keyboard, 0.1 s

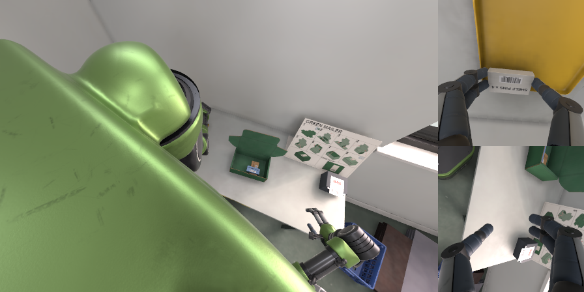R 435 777 18, -3 82 58, -4 -58 82, 60, tips 0 -39 145, 12 38 147, -12 38 146. L -149 930 691, 6 99 14, -93 0 37, 70, tips 0 43 145, 12 -44 147, -12 -44 147. Base. Head 52 62. Camera 973, 0 88 47, 100 0 0

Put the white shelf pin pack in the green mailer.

R> x1 L> d3 r8 s21 x15 middle 0 1 0
